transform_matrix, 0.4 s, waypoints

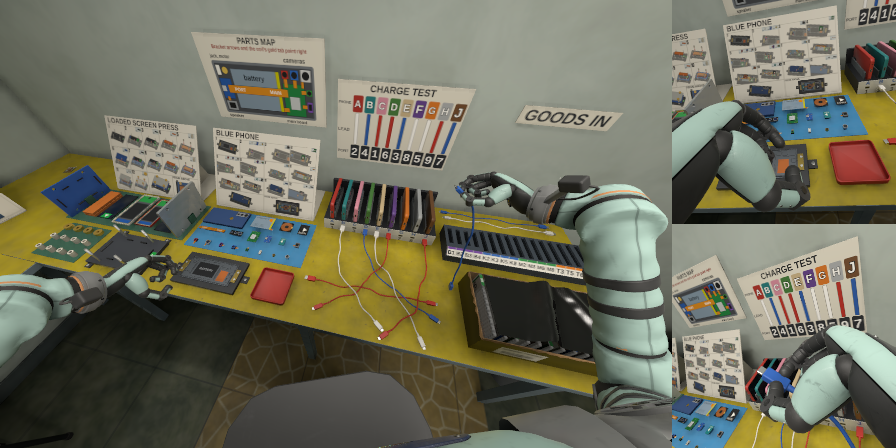R 408 -304 1160, 29 85 -43, 95 -32 0, 2, tips 17 28 91, 15 48 92, 5 38 53. L 375 289 1014, 2 -57 -82, -100 -4 0, 14, tips 14 -21 90, 14 -58 92, 5 -36 62. Base. Head -8 44. Camera 100 -11 1447, 67 -10 -74, -14 -99 1
right matrix: 0.135 0.948 0.290 0.408 0.409 -0.319 0.855 -0.304 0.902 0.003 -0.431 1.160; gripper: 0.002; thumb: 0.017 0.028 0.091; index: 0.015 0.048 0.092; middle: 0.005 0.038 0.053
left matrix: 0.035 -0.999 0.021 0.375 -0.819 -0.041 -0.573 0.289 0.573 0.003 -0.819 1.014; gripper: 0.014; thumb: 0.014 -0.021 0.090; index: 0.014 -0.058 0.092; middle: 0.005 -0.036 0.062
base: 0.000 0.000 0.000
head: -0.141 0.775

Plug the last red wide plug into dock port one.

right matrix: 0.158 0.947 0.279 0.428 0.469 -0.321 0.823 -0.244 0.869 0.000 -0.495 1.088; gripper: 0.000; thumb: 0.017 0.040 0.085; index: 0.017 0.037 0.085; middle: 0.005 0.038 0.052
left matrix: 0.036 -0.999 0.021 0.375 -0.819 -0.041 -0.573 0.289 0.573 0.003 -0.819 1.014; middle: 0.005 -0.036 0.063
